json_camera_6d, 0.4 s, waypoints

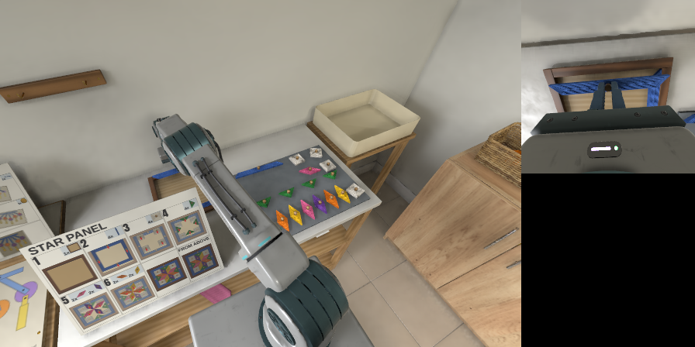R -343 -31 1009, -7 56 82, 89 -34 30, 11. Base. Camera 797, 0 -66 -75
{"arm": {"position": [-0.343, -0.031, 1.009], "rotation": [-0.447, -0.755, 0.480, 0.892, -0.337, 0.301], "gripper": 0.011}, "base": [0.000, 0.000, 0.000]}

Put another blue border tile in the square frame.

{"arm": {"position": [-0.343, -0.030, 1.011], "rotation": [-0.446, -0.757, 0.478, 0.892, -0.336, 0.302], "gripper": 0.000}, "base": [0.000, 0.000, 0.000]}
